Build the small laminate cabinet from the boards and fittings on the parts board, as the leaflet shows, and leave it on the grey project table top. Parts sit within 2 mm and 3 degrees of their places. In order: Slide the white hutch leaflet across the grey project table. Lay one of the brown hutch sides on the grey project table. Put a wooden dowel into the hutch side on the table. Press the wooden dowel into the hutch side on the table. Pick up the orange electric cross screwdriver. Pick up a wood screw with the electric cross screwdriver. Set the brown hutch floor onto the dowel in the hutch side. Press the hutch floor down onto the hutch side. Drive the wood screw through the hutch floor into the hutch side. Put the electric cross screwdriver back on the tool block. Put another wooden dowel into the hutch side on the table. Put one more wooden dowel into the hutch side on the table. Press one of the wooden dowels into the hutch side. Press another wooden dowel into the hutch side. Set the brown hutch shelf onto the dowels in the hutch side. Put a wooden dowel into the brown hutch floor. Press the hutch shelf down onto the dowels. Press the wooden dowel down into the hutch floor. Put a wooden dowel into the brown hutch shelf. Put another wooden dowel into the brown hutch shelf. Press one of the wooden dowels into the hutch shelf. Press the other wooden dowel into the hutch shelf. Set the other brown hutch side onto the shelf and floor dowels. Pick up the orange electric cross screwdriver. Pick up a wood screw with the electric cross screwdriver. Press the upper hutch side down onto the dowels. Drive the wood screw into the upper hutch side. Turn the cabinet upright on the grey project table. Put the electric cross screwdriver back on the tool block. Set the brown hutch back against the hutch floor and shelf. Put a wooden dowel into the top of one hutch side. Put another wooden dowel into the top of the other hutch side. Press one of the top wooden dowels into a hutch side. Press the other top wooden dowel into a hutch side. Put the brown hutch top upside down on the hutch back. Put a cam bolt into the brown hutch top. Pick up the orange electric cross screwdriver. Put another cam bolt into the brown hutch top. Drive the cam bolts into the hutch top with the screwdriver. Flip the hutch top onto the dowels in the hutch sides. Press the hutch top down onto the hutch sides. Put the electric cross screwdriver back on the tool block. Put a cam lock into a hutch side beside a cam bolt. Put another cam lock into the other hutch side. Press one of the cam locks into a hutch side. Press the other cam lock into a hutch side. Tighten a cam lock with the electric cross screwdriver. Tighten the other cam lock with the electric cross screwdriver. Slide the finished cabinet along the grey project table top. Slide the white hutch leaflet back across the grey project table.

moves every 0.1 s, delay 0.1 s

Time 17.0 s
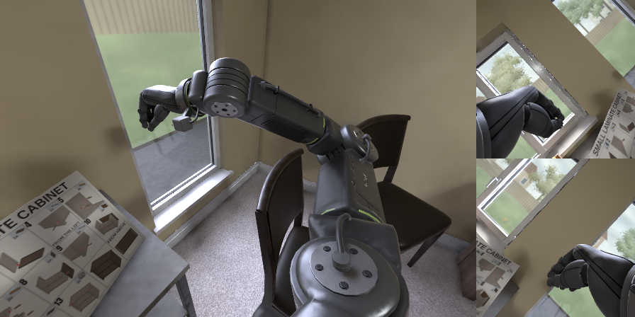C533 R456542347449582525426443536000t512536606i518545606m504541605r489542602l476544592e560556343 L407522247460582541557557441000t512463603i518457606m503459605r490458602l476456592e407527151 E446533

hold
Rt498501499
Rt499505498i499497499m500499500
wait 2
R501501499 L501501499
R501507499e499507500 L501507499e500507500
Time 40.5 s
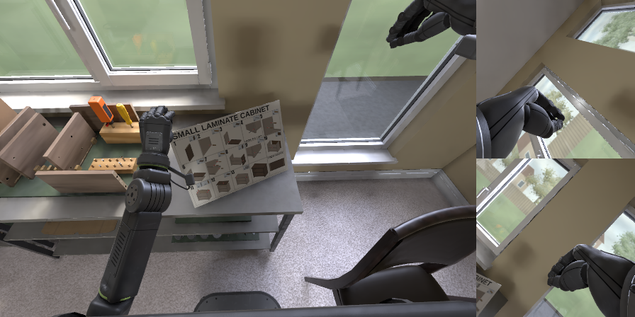C552 R568535341488582556483443580000t512537605i517545605m503541605r489542602l476544592e628549256 L460580347497524597490596476000t512464603i518458605m503459605r490458602l476456592e435626236 E498552

Lt498530503i502465502m500470504r503514478l507511489
Lt500541500i501460498m501461502r502511463l508515473
Lt501532498m502464498r501501463l505508467
Li500486496r499494478l500500474
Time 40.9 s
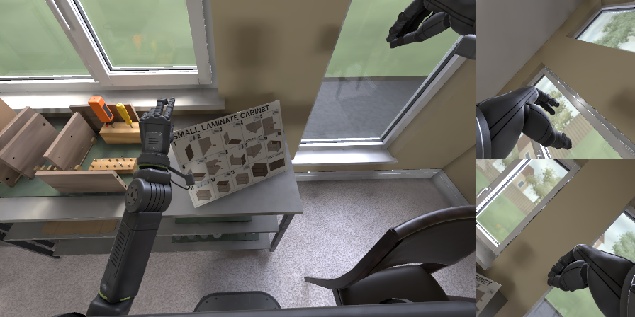C552 R568535341488582556483443580000t512537605i517545605m503541605r489542602l476544592e628549256 L460580347497524597490596476064t511499606i520419607m503425609r493472570l484470572e435626236 E498552

Lt501507498m502490497r499496492l498496486
Ll499498494
Lt501500500r500500499
Lt501500500 B507500500
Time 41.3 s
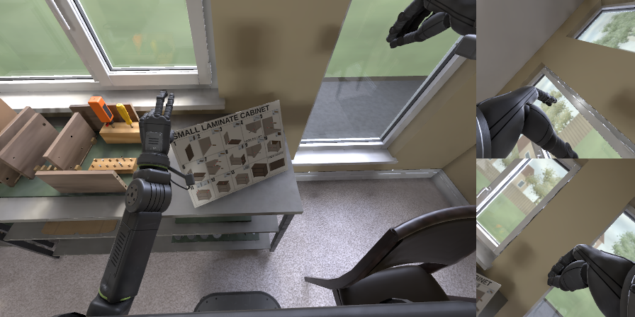C552 R568535341488582556483443580000t512537605i517545605m503541605r489542602l476544592e628549256 L460580347497524597490596476081t512511603i520414605m506411605r492467556l482467551e435626236 E498552

Ll500500499 B521500500
B534500500
B541500500
B540500500
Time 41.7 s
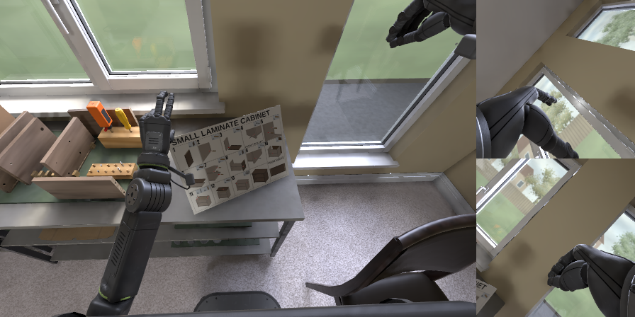C552 R568535341489582556483442580000t512537605i517545605m503541605r489542602l476544592e628550256 L460580348497524597490597476081t512511603i520414605m506410605r492467555l482467550e435626236 E498552

B531500500
B516500500
hold
hold
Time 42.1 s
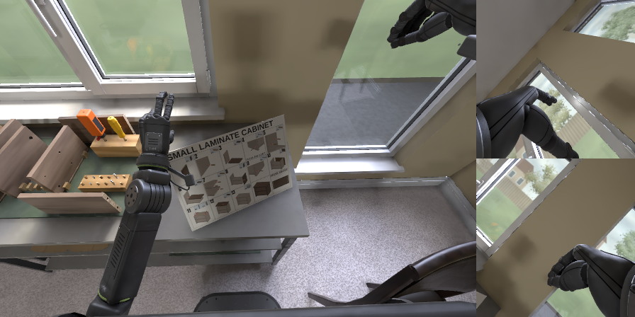C553 R568536340488582555483443581000t512537605i517545605m503541605r489542602l476544592e628549253 L460581345497525597490596475081t513511603i520414605m506410605r492467555l482467550e435626233 E498552

hold
hold
hold
hold
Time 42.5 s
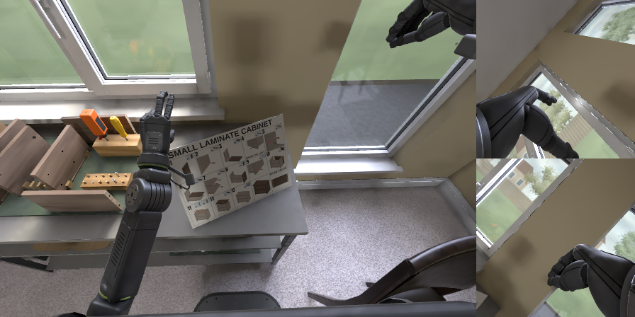C552 R568535341488582556483443580000t512537605i517545605m503541605r489542602l476544592e628549257 L460580347497524597490596476081t513511603i520414605m506410605r492467555l482467550e434626237 E498552

hold
hold
hold
R499500500
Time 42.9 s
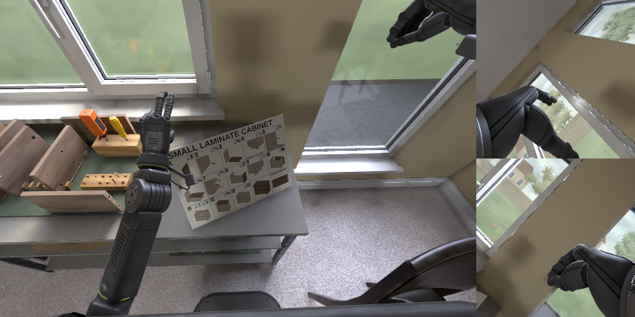C552 R568535341488582556483443580000t512537605i517545605m503541605r489542602l476544592e628549256 L460580347497524597490597476081t513511603i520414605m506410605r492467555l482467550e434626237 E498552

hold
hold
hold
hold
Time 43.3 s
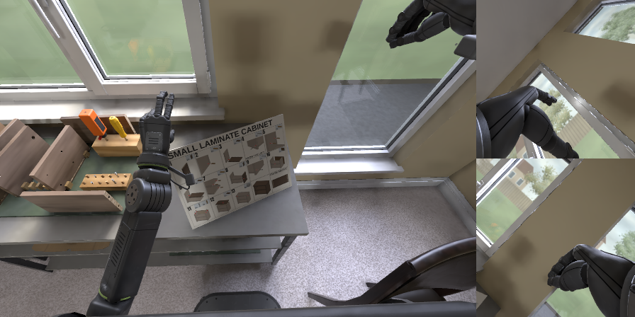C552 R568536341488582556483443580000t512537605i517545605m503541605r489542602l476544592e628549256 L460580347497524597490596476081t513511603i520414605m506410605r492467555l482467550e434626236 E498552

hold
hold
hold
L499500498500501499500
L499500496501502497500e497500498
